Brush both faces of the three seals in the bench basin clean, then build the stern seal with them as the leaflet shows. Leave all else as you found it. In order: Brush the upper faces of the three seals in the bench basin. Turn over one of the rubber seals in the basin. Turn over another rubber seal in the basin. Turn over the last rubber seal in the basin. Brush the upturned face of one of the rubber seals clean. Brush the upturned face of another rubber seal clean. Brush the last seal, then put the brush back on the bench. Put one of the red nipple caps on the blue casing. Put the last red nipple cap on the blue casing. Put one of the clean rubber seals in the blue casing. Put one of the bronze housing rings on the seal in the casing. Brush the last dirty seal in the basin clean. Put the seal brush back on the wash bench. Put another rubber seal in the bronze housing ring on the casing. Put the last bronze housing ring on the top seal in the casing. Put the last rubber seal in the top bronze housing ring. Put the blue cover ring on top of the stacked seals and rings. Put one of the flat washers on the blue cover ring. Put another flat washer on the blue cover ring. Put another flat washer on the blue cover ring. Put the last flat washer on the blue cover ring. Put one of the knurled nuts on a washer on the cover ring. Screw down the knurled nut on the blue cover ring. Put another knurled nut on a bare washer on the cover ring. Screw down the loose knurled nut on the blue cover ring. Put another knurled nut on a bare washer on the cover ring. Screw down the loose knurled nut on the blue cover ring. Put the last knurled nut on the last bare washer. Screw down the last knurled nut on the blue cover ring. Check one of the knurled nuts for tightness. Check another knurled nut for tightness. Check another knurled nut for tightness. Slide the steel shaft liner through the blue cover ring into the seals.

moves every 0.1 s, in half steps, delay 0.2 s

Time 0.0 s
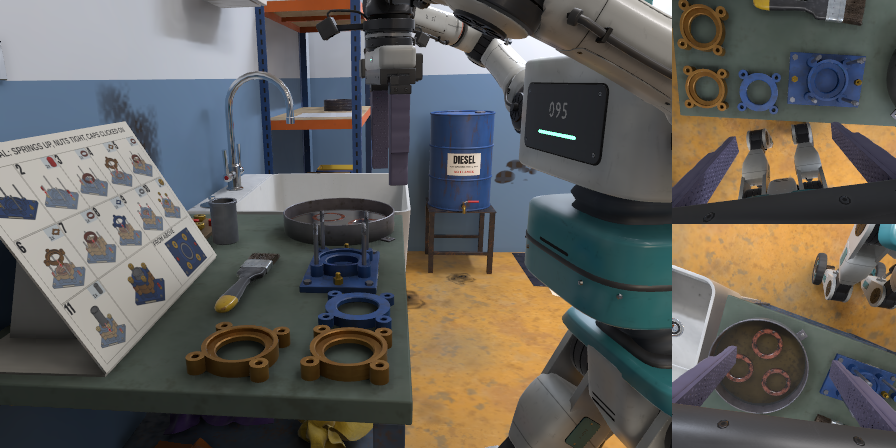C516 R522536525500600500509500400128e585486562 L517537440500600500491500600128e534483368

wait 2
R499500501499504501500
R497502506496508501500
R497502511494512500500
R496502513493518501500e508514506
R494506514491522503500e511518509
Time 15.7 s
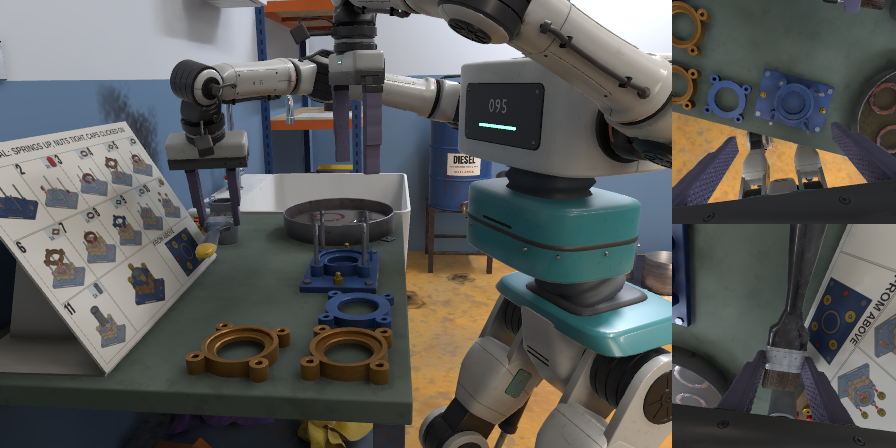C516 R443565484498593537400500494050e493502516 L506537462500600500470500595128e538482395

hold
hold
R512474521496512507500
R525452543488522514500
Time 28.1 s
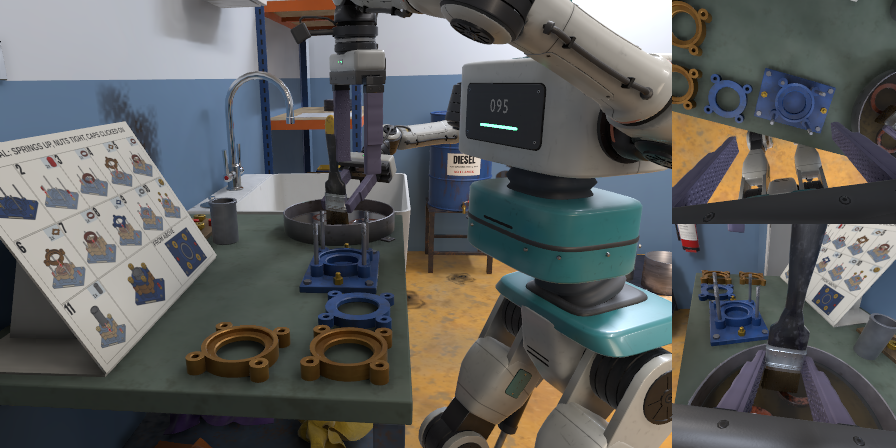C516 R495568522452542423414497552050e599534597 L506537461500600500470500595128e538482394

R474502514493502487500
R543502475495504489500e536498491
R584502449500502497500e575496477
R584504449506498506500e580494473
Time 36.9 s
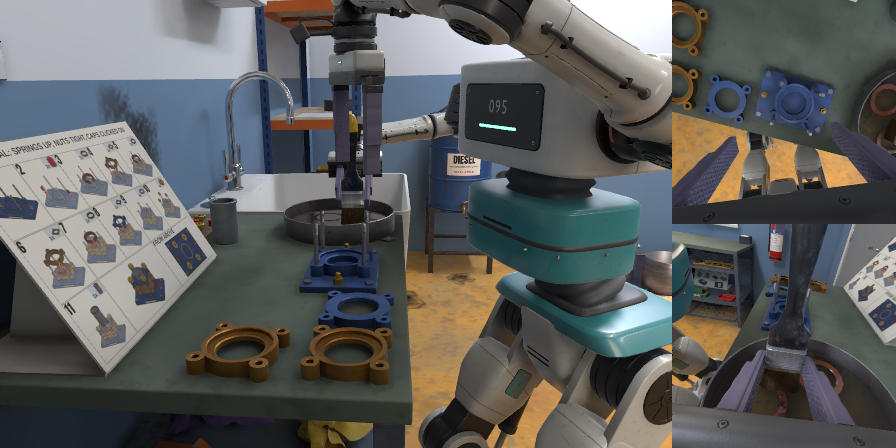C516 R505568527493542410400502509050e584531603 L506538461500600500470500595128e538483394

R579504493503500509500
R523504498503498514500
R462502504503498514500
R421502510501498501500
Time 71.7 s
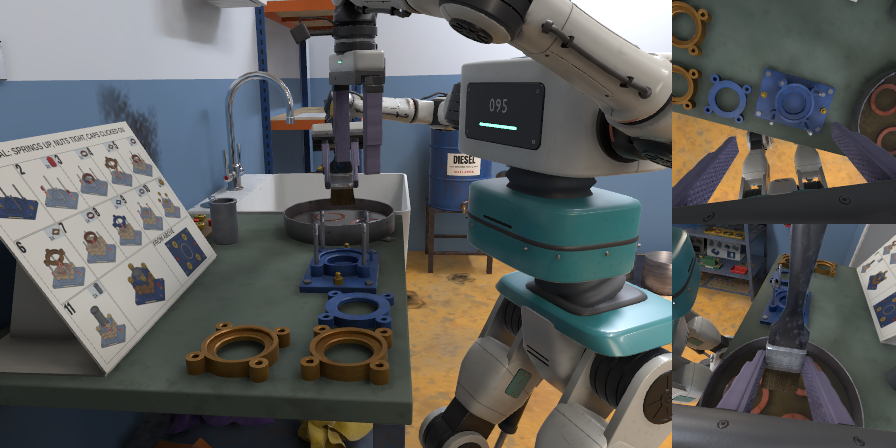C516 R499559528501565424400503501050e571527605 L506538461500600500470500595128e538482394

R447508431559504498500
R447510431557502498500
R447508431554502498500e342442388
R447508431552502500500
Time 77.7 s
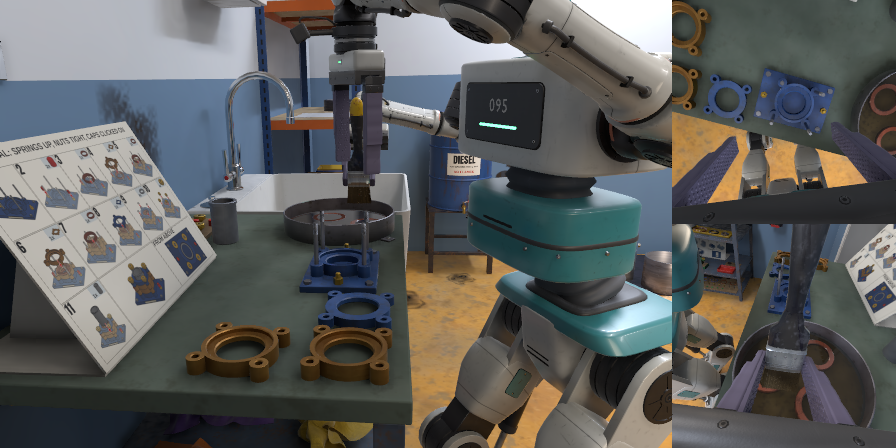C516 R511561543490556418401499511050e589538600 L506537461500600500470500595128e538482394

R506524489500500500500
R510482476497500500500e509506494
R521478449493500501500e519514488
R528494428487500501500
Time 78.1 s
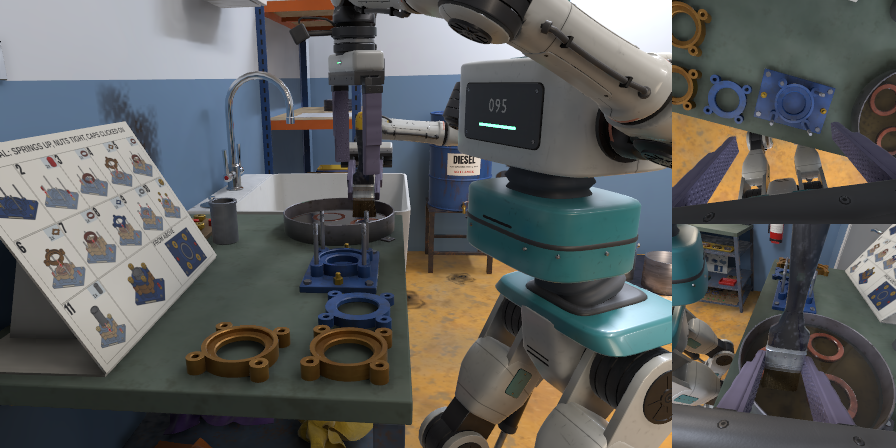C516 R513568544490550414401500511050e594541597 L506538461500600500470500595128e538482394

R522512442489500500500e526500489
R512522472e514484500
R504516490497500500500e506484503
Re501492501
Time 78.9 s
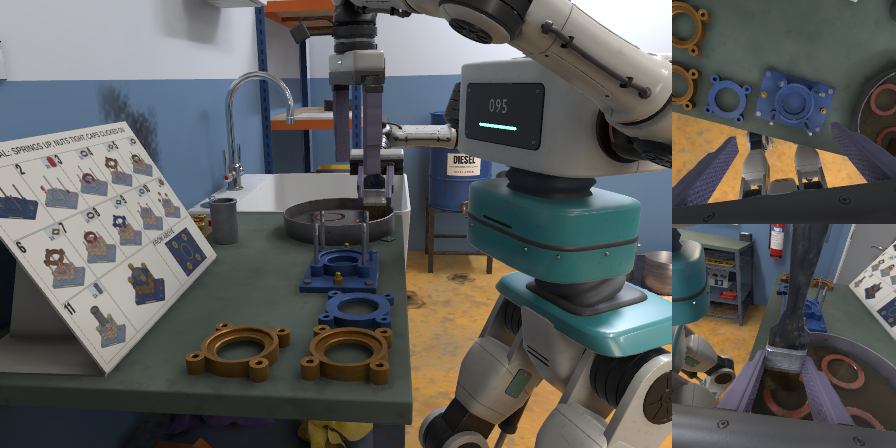C516 R518568531490543411401500511050e600540595 L506537461500600500470500595128e538482394

R506504500e503478506
R486504503e479482515
R474504505e470492515
R474504505e477496511
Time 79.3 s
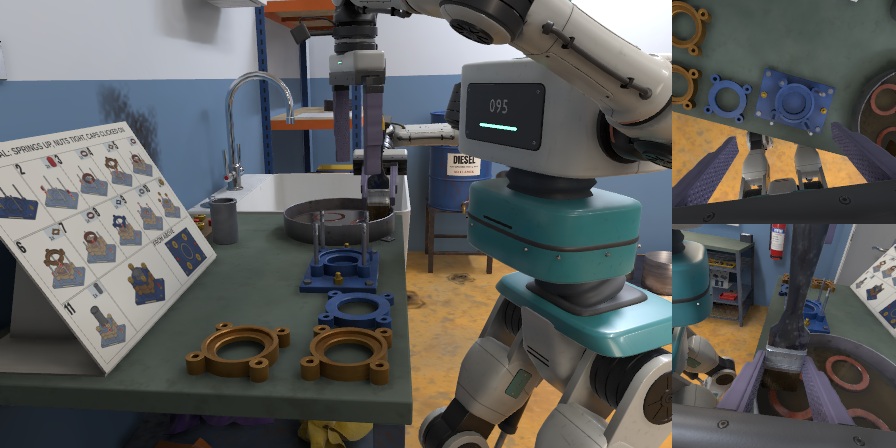C516 R520568531490543410401500511050e602538595 L506537461500600500470500595128e538483394

R493504504
R513504504
R525504503
R525504500e520482495
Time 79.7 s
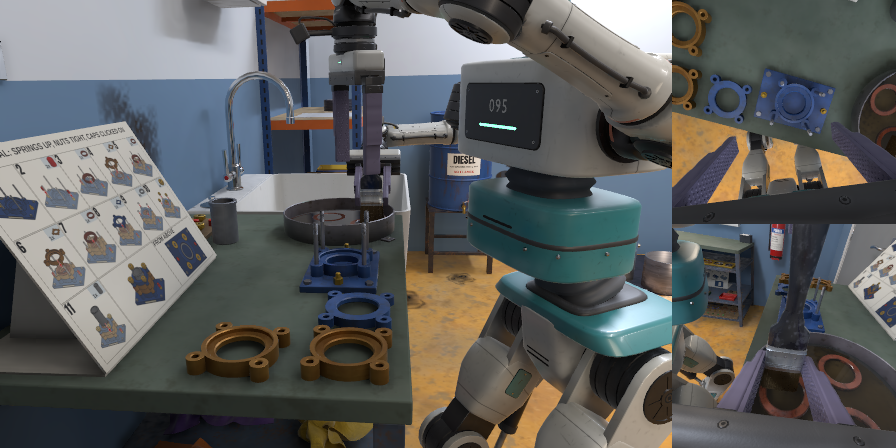C516 R517569531490543410401500511050e598537597 L506538461500600500470500595128e538482394

R507504502e500476506
R487504504e480482514
R476504507
R474504508
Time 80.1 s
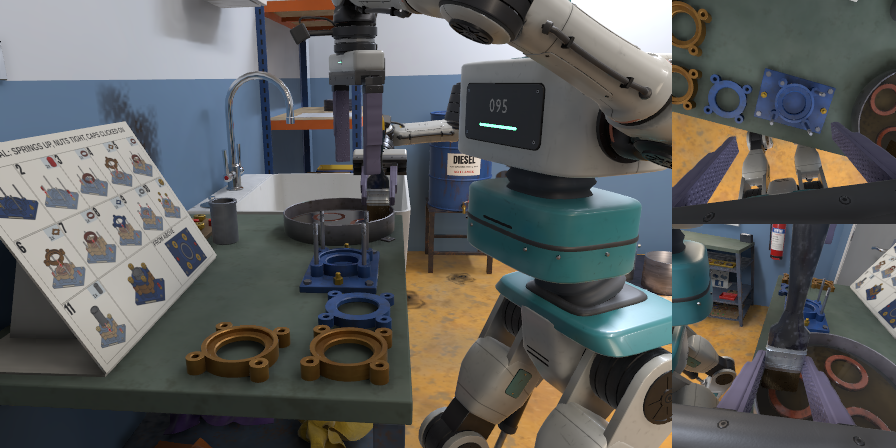C516 R520568531490543410401500511050e602534596 L506537461500600500470500595128e538482394

R491504506
R511504503
R524504502
R527504502
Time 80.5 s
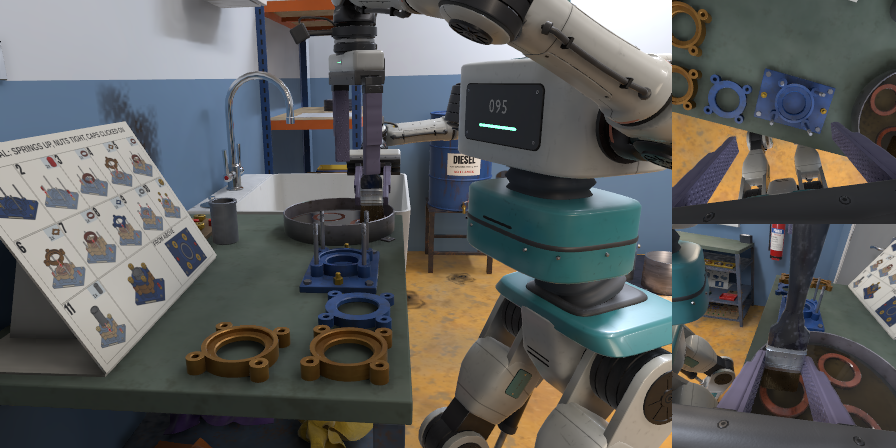C516 R517569532490543410401500511050e598533598 L506537461500600500470500595128e538483394

R508504503
R487504507
R474504508
R474504508
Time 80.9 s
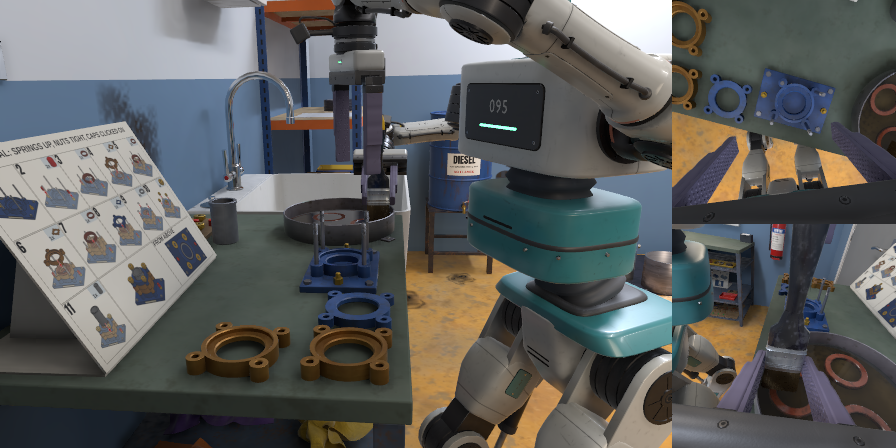C516 R520568532490543410401500511050e602533596 L506537461500600500470500595128e538483394

R491504506
R513504502
R524504502
R527504502
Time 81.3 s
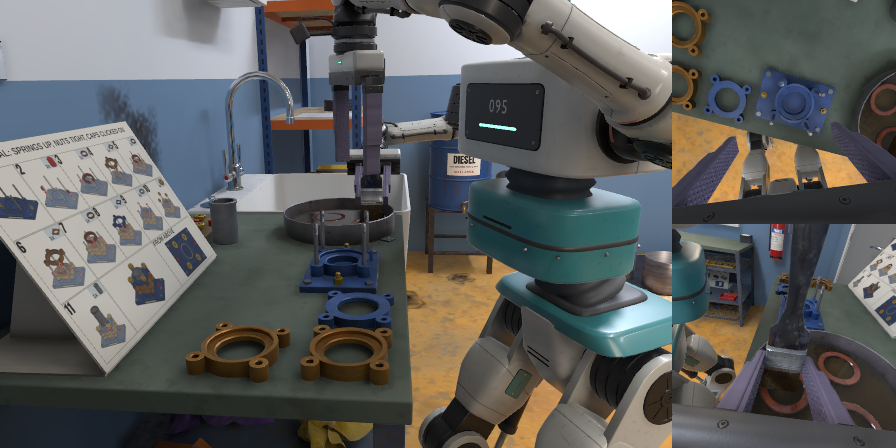C516 R517568533490543410401500511050e598532598 L506538461500600500470500595128e538483394

R507504504
R486504505
R474504508e474506511
R476504507
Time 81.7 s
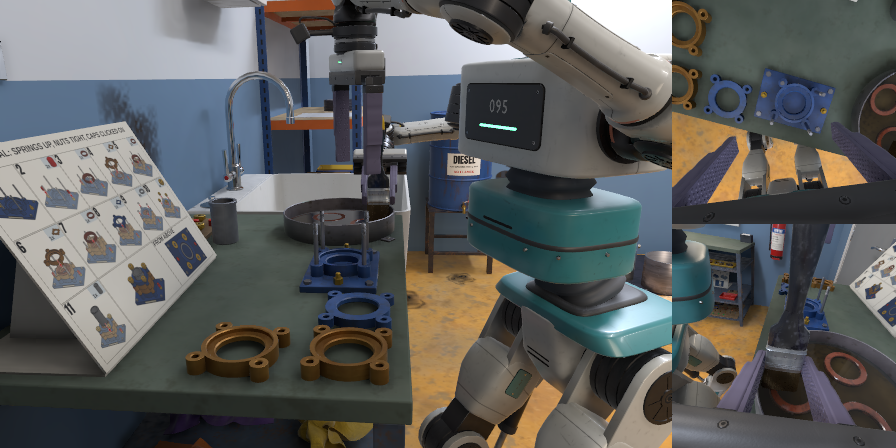C516 R520568533490543410401500511050e602532596 L506537461500600500470500595128e538483394

R494504506
R511504503
R524502502
R527504502
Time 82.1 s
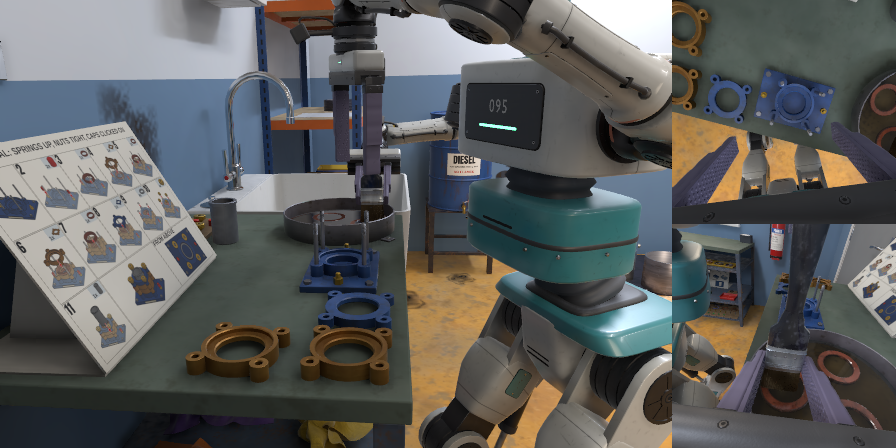C516 R517569534490543410401500511050e598533598 L506538461500600500470500595128e538482394

R507504504
R486504505
R474504508
R476504507
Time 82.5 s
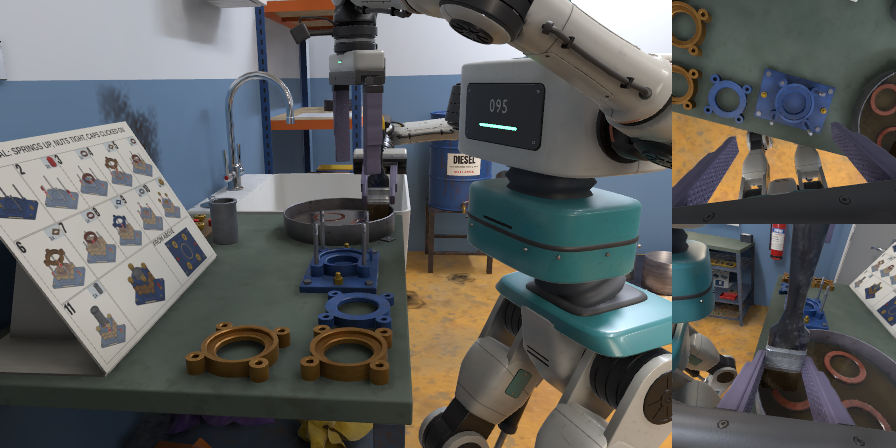C516 R520568534490543410401500511050e602532596 L506537461500600500470500595128e538482394

R493504504
R513504502
R524504502
R525504500e524506488
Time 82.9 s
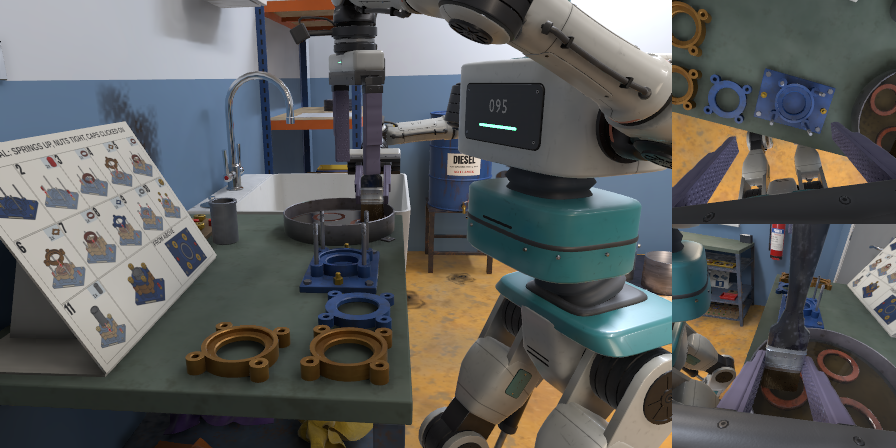C516 R517568535490543410401500511050e598532598 L506537461500600500470500595128e538482394

R508504503e503504497
R487504504e483502508
R474504505
R474504505
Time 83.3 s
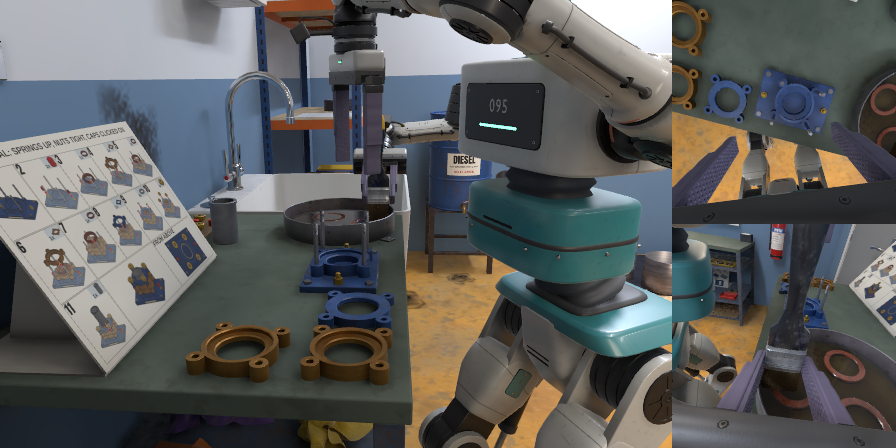C516 R520569535490543410401500511050e602533596 L506537461500600500470500595128e538482394

R493504504
R510502502
R513504502
hold
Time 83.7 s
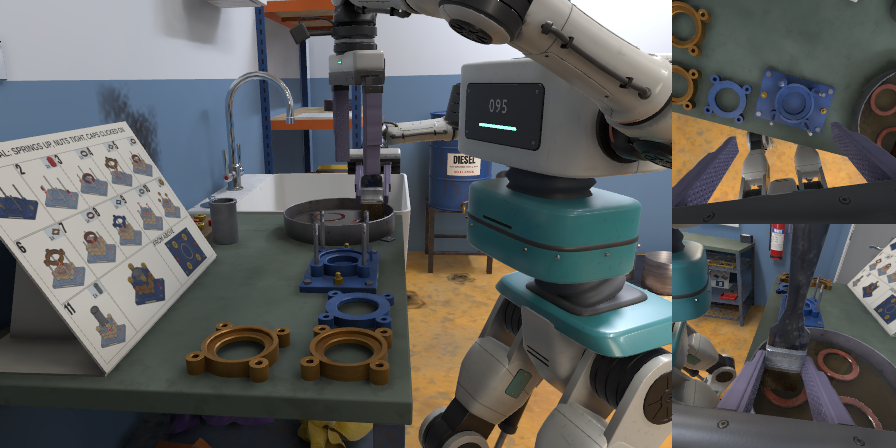C516 R517568535490543410401500511050e598533598 L506538461500600500470500595128e538482394

hold
R476492507503492497500
R447480515503486497500
R428484517503484500500
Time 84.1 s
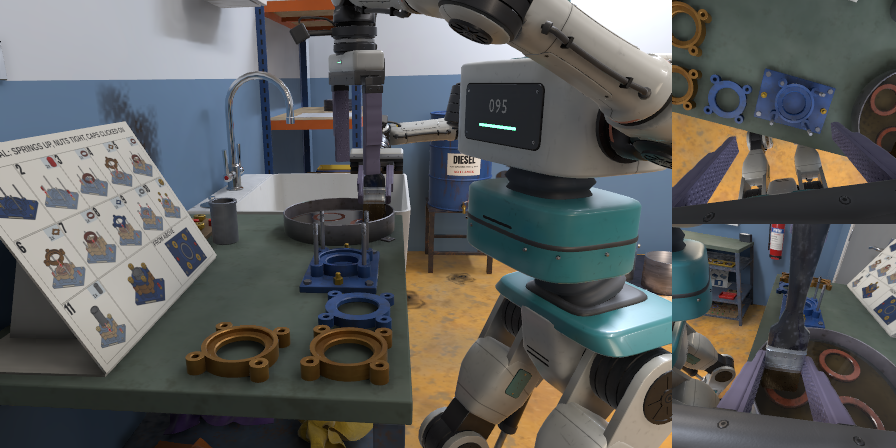C516 R518568536490543410401500511050e600533597 L506537461500600500470500595128e538482394

R422494520501486501500
R420498518499484501500
R420500518499484501500
R419502520501484501500
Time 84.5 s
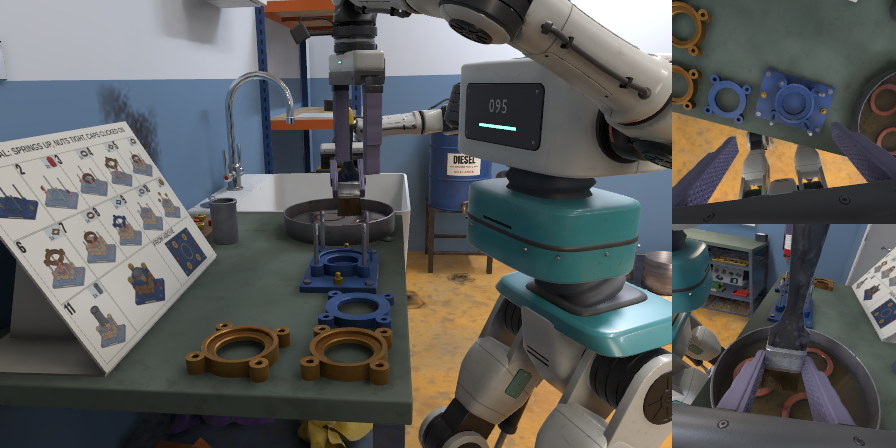C516 R502566540502544410400500498050e579530604 L506537461500600500470500595128e538482394

R423504518501486501500
R450514512500490500500
R477522505
R494516503
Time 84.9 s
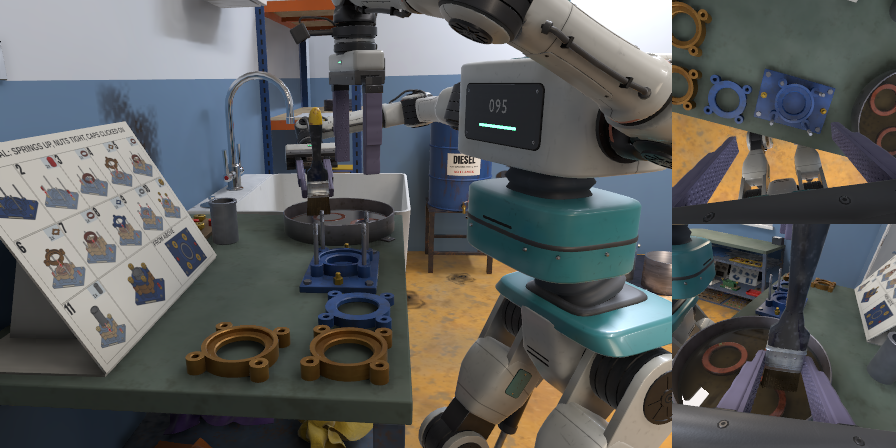C516 R485566544513544411401500486050e553524604 L506537461500600500470500595128e538482394

hold
hold
hold
R532504508503500492500
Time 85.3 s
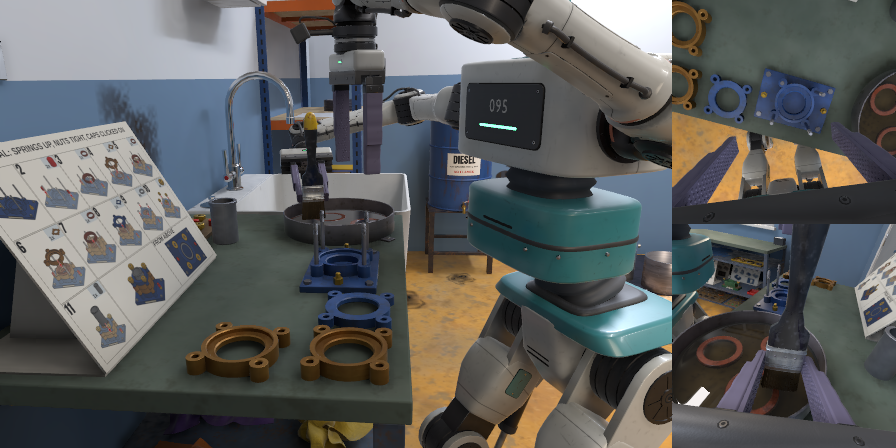C516 R484568544513544411401500485050e548522603 L506537461500600500470500595128e538482394

R568502513504500487500e561524511
R593502516501500496500
R592504514498498510500
R525500503497498517500
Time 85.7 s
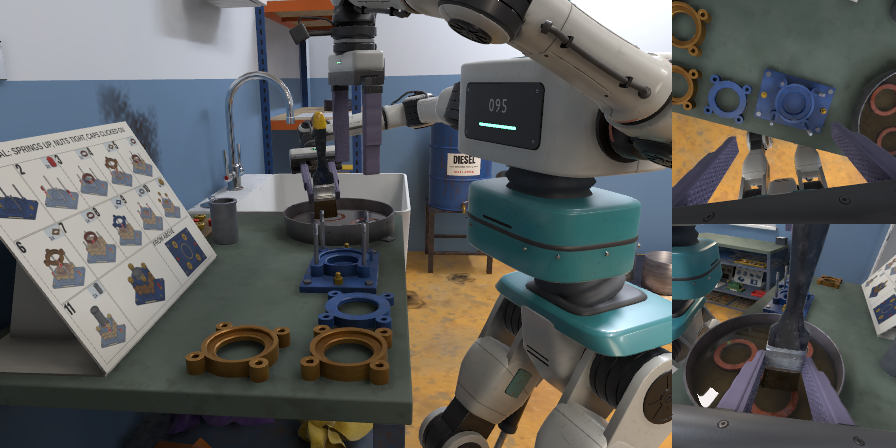C516 R493568546515544412401504486050e554524604 L506537461500600500470500595128e538482394

R449502493498498513500
R404502487500498500500
R405504488504500490500
R476502498505502485500
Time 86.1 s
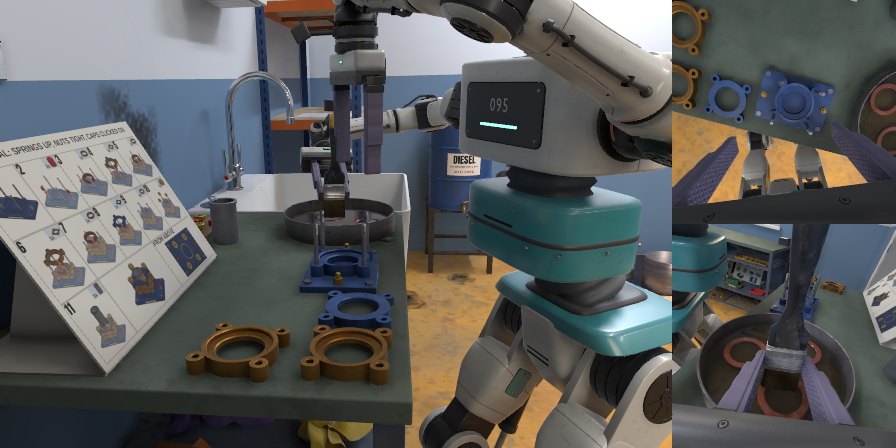C516 R493568546512543411401496484050e562527605 L506537461500600500470500595128e538482394

R552502511503504486500e551522509
R599502519501502499500e609546515
R599504519498500510500e613540508
R525500509495500515500e542518501
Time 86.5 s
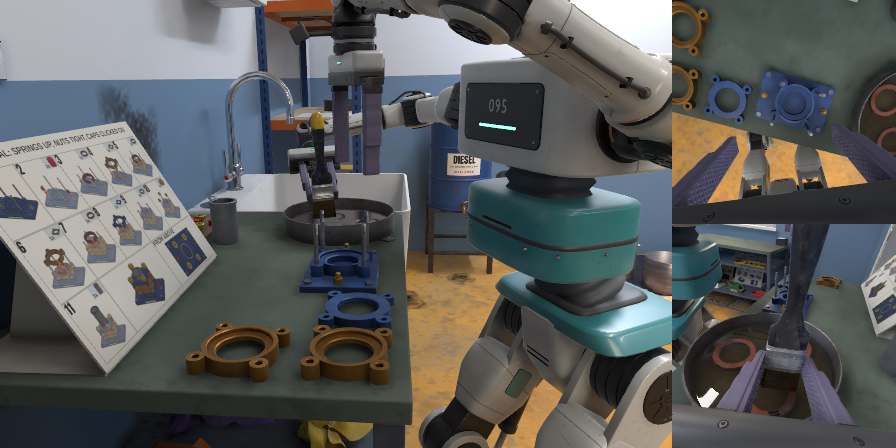C516 R489568546515544411401504485050e553524604 L506538461500600500469500595128e538482394

R449502502498498513500
R402502497501498501500
R405504497504500490500
R476502507505502485500
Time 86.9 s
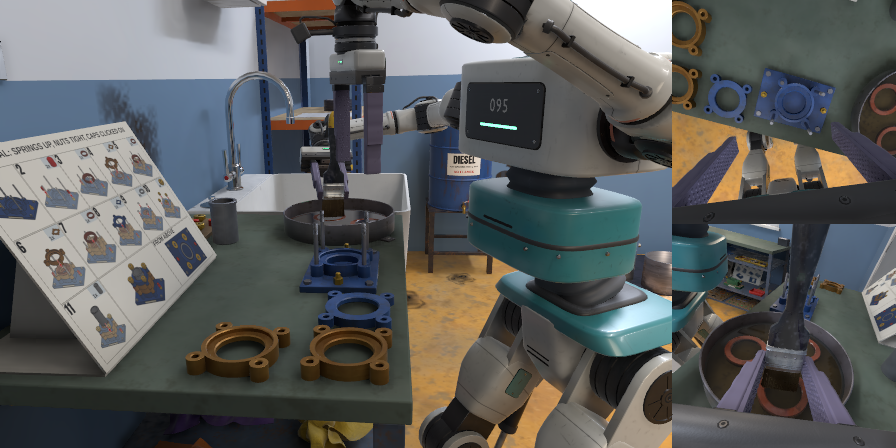C516 R493568548512543411401496485050e562528605 L506537461500600500470500595128e538482394

R552502519504502487500
R599502527501502499500
R599504527500500508500
R525500512495498515500
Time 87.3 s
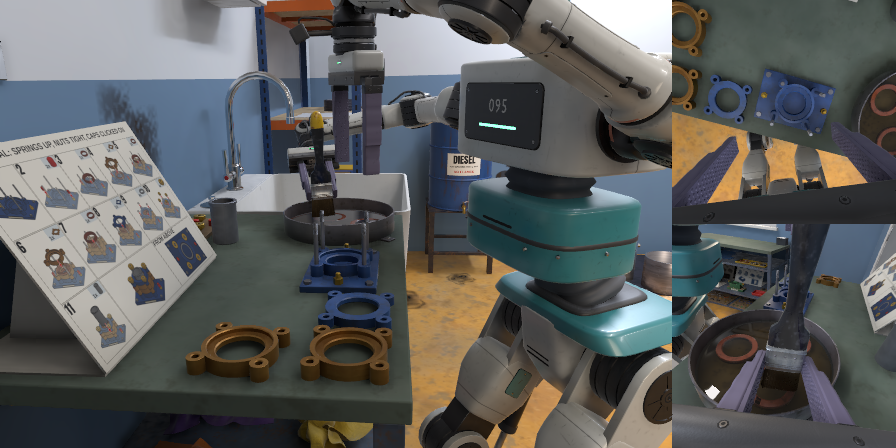C516 R492568550515544412401504485050e552524604 L506537461500600500470500595128e538482394

R449502496497498514500
R404502487501498501500
R407504487504500490500
R477502497505502485500
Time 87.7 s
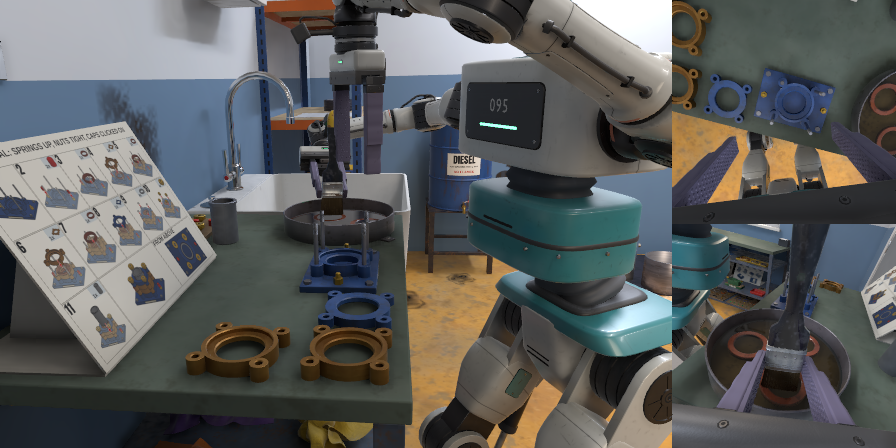C516 R492568552512543410401496485050e560527605 L506537461500600500470500595128e538482394

R555502511504504487500
R600502520501502499500
R600504520500500508500e610540510
R525500506498498516500e545526501
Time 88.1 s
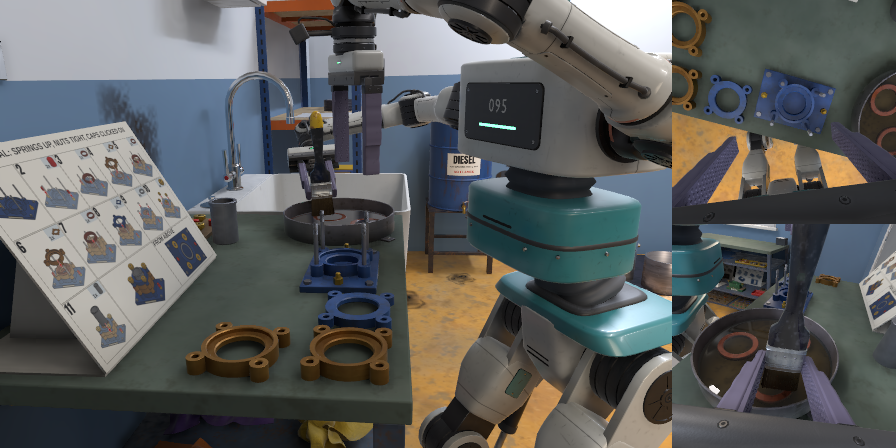C516 R491568552515544411401504485050e552524604 L506537461500600500470500595128e538482394

R449502493497498514500
R404502487500498503500
R407504490504500490500
R477502497505502485500
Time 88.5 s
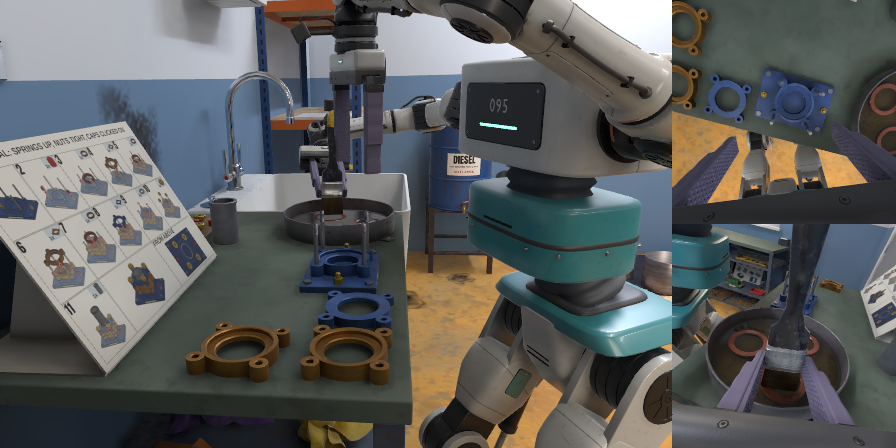C516 R492568553512543410401495484050e560528605 L506537461500600500470500595128e538482394

R555502511504504487500
R600502520501502499500
R599504519500500508500
R527502505497498514500
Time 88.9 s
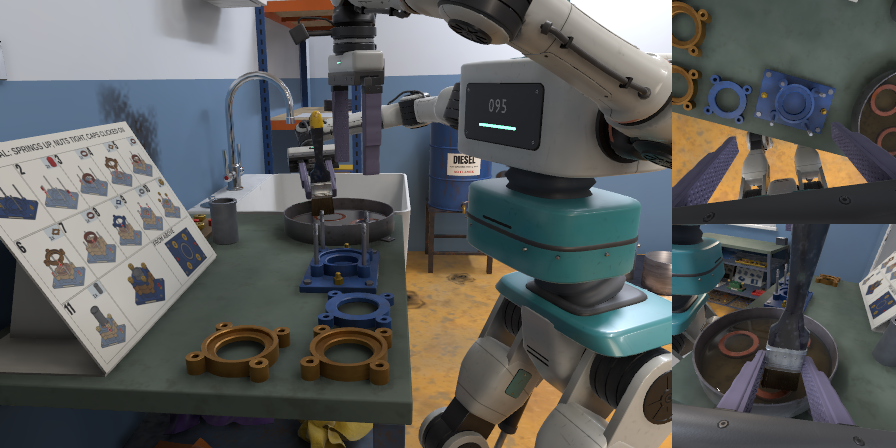C516 R491568553515544411401504485050e552524604 L506537461500600500470500595128e538482394

R451502492498498513500
R413502487501498501500
R413504487504500493500
R446502491504502493500
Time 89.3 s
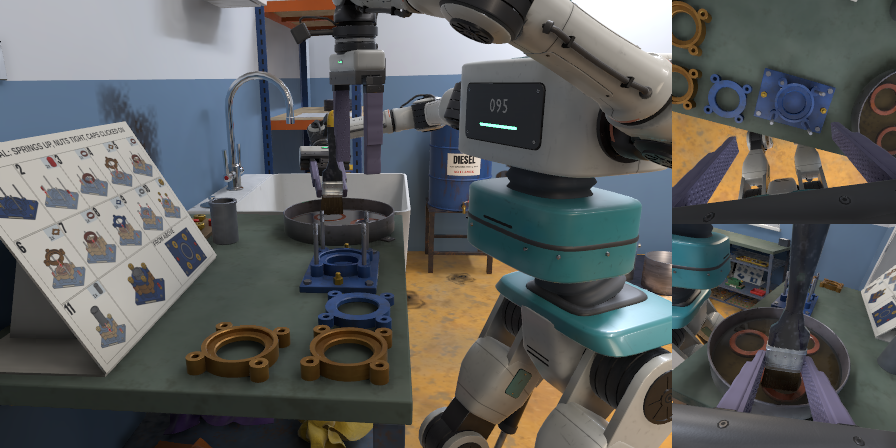C516 R492568553512543410401496485050e560527605 L506537461500600500470500595128e538482394

hold
hold
hold
R500458500
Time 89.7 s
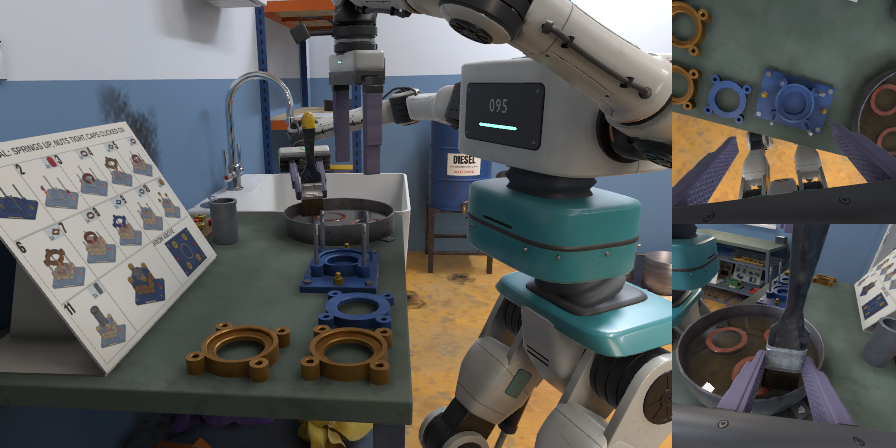C516 R483568552514544411401501484050e545522602 L506537461500600500470500595128e538482394

R497420491507500502500
R491440459530498499500
R482482426554498498500
R475500410562500501500
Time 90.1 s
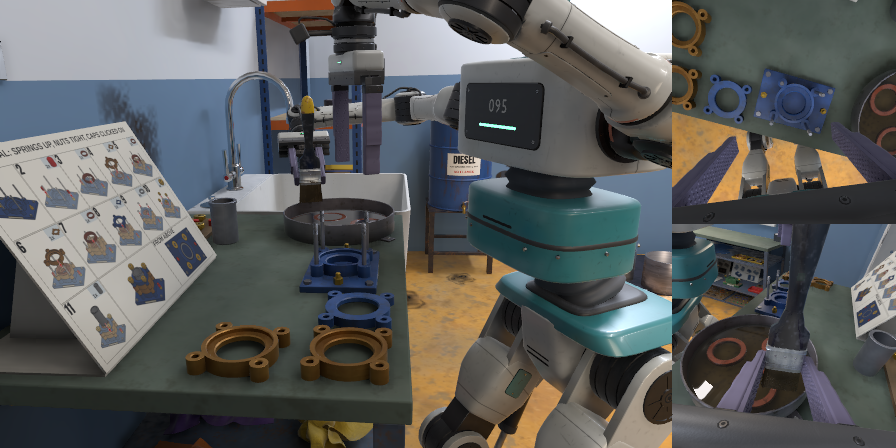C516 R482558550513549414401501485050e548522603 L506537461500600500470500595128e538482394

R472502410564502503500
R473502412561502502500
R473502412558504502500e402432439
R472504413557506504500e400422419
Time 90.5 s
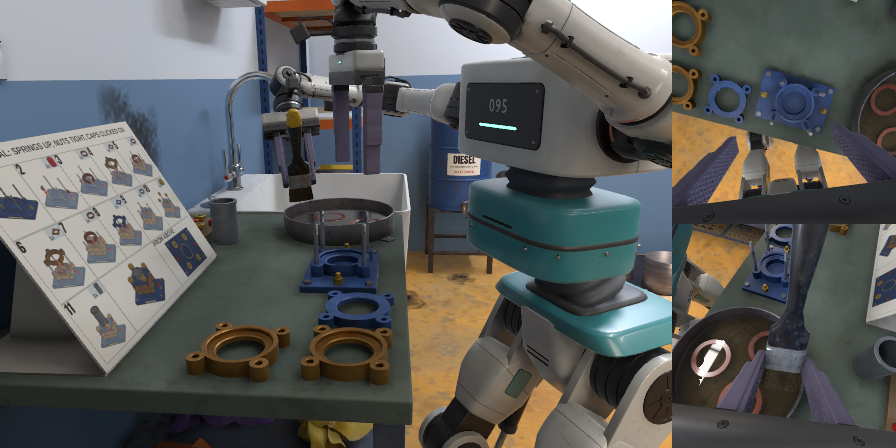C516 R477558533514580442401507486050e537516599 L506537461500600500470500595128e538482394

R473502415555506505500e399424395
R475506413551506504500
R473508412548506504500
R475512410547506505500
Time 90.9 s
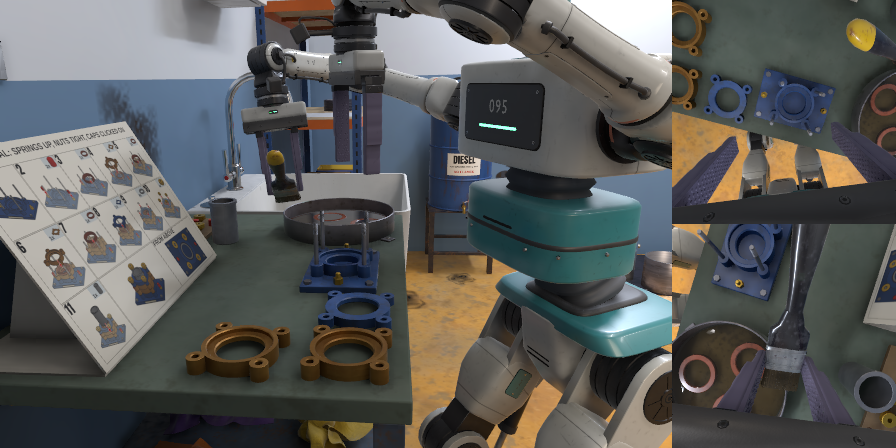C516 R470559511510599487401510495050e514500581 L506537461500600500470500595128e538482394

R475518410542508506500
R473528412537508509500
R476540415531508509500
R480558425524508507500
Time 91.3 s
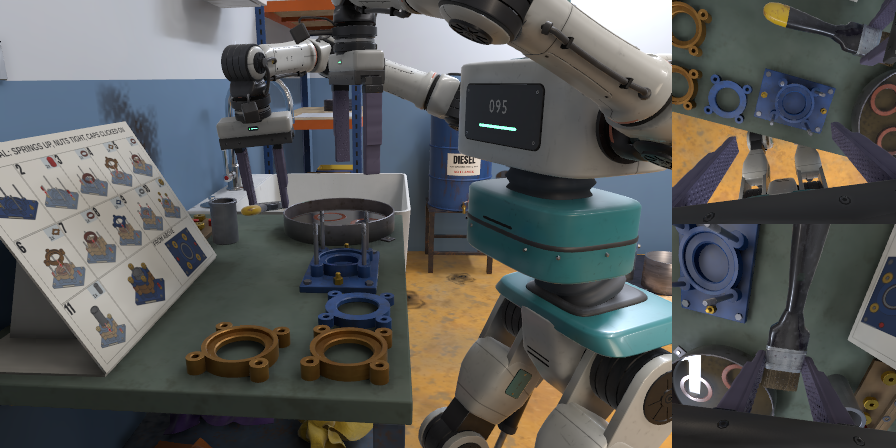C516 R464562492507597522400507504050e498491546 L506537461500600500470500595128e538483394

R483572436515508507500
R488576459507506504500
R493568479
R496544493499502501500
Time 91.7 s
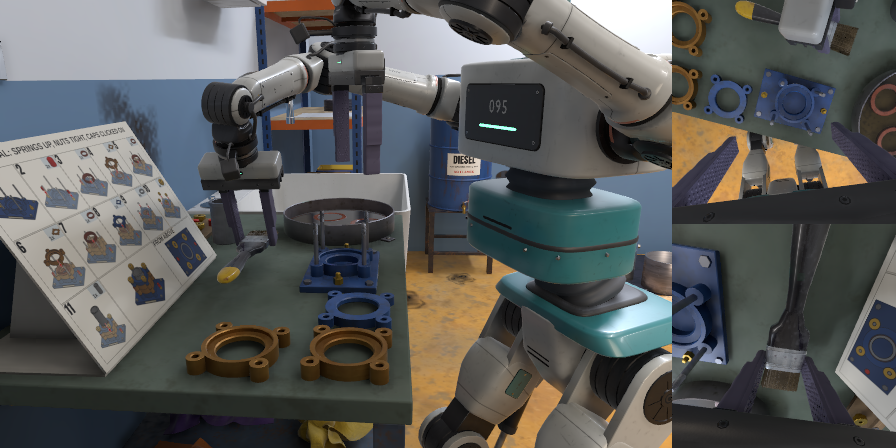C516 R460575476505592538401501511050e494498516 L506537461500600500470500595128e538483394

R499520499
R500506500
hold
hold
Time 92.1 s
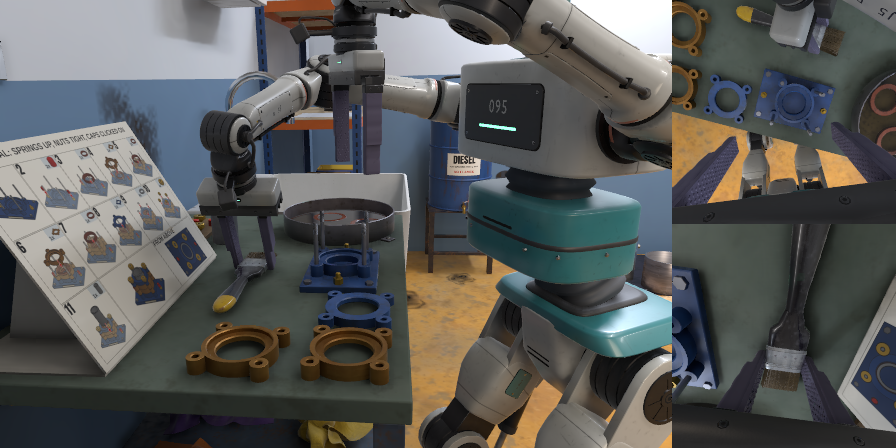C516 R460583474505592538401500513050e494504512 L506537461500600500470500595128e538483394

R500500500500500500516
hold
hold
hold
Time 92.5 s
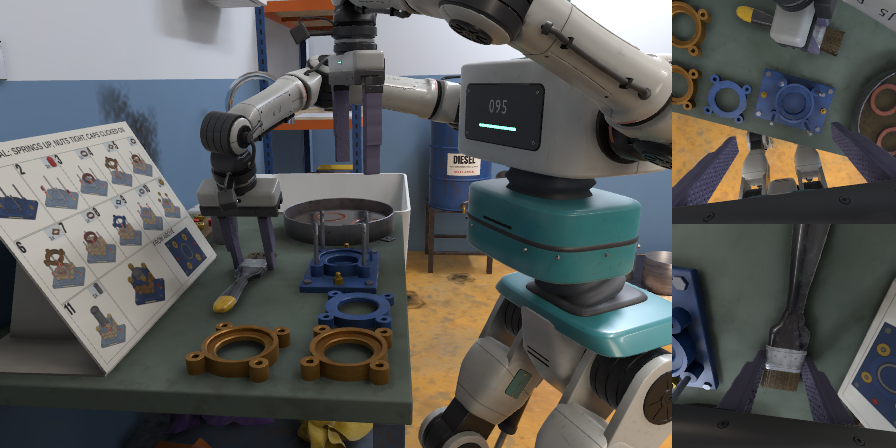C516 R460584474504592538401500513050e493504512 L506537461500600500470500595128e538483394

hold
hold
hold
hold
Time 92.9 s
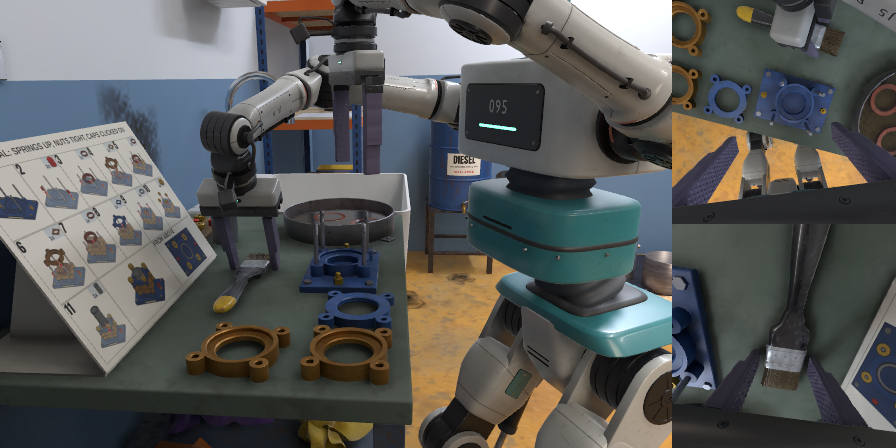C516 R460584474504592538401500513066e493504512 L506537461500600500470500595128e538483394

R511470526501498499503
R522440551503498500508e503446558
R530438571504498501500e507440574
R535452583507496499512
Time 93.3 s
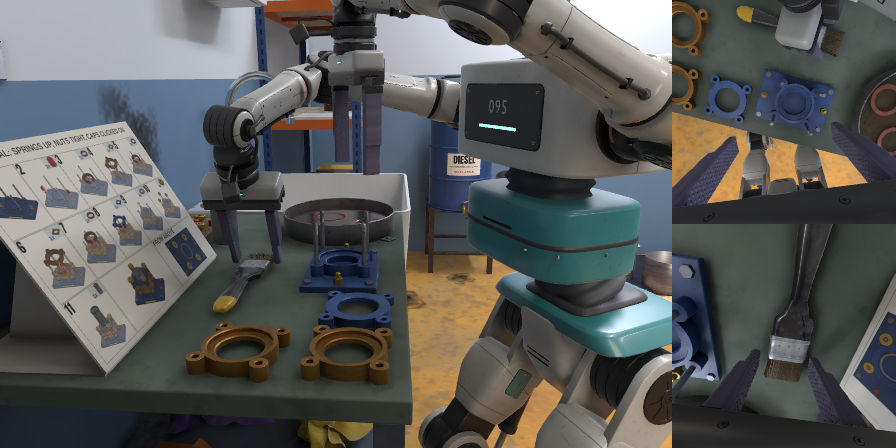C516 R461581477505592538401500512066e493502515 L506538461500600500470500595128e538483394

R537462587
R539470590506498497504
R541482594507498499500
R541492594509496497504
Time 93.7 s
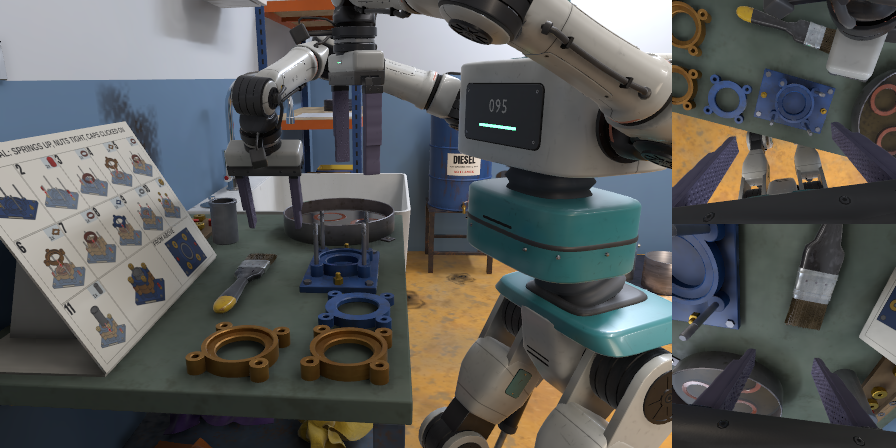C516 R469569496503591541400499509082e496491533 L506538461500600500470500595128e538482394

R541498594509496497500
R539502595507498499500
R539506595507498499500e534502578
R541510594507498496500e537506576
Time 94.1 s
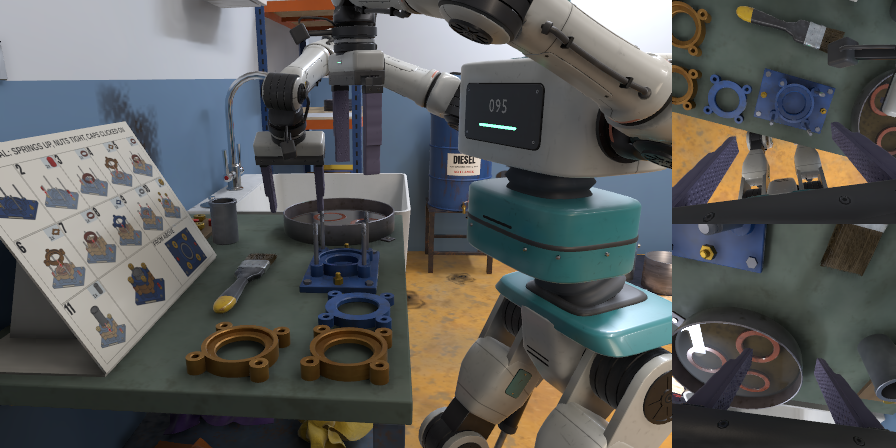C516 R477567514502589546400499506086e500488552 L506537461500600500470500595128e538482394

R541516591507496496500
R538524591507496499503
R538526591507498499500
R537526584507498499500
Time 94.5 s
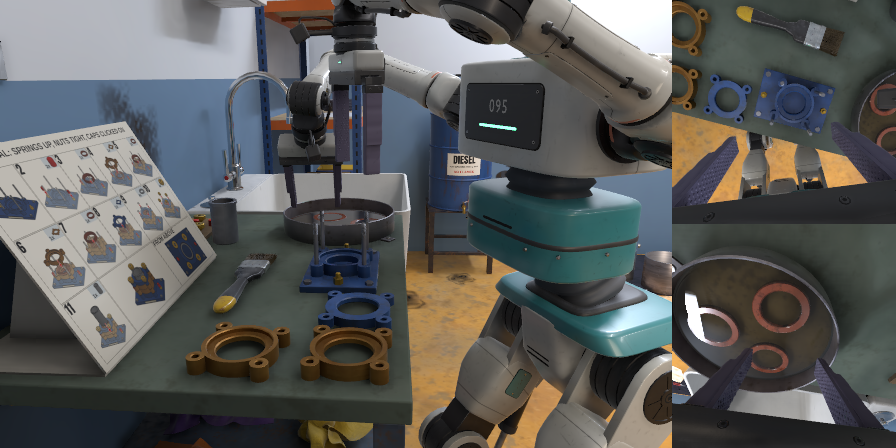C516 R486570535502587549400500504086e509491570 L506537461500600500470500595128e538482394

R523516550
hold
hold
hold
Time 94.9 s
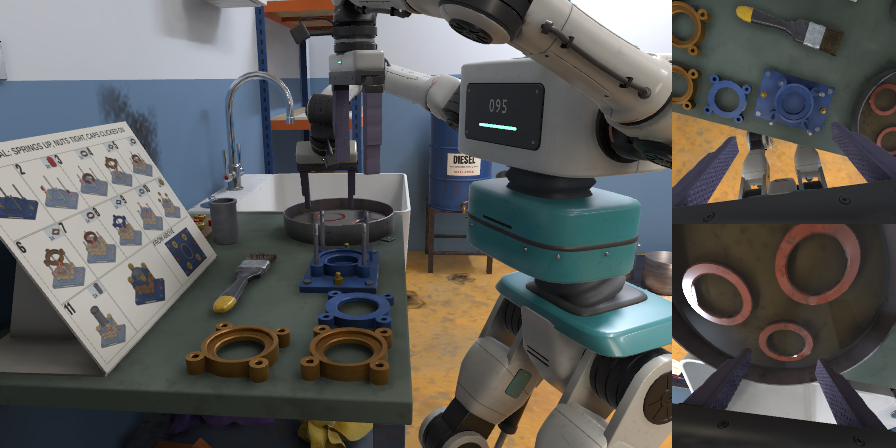C516 R493575552501585552400499502089e518498584 L506537461500600500470500595128e538483394

hold
hold
hold
R500526503
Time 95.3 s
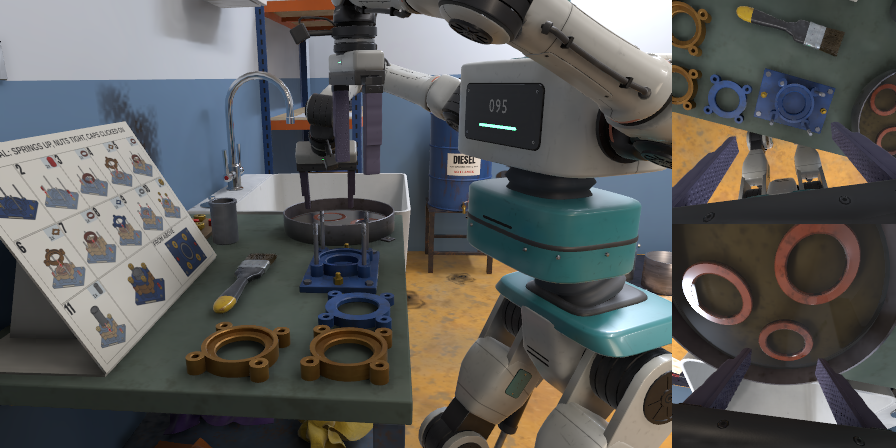C516 R493575551501585553400500502089e518498584 L506537461500600500470500595128e538482394

R500550503
R501538501
R500516500e497516503
hold
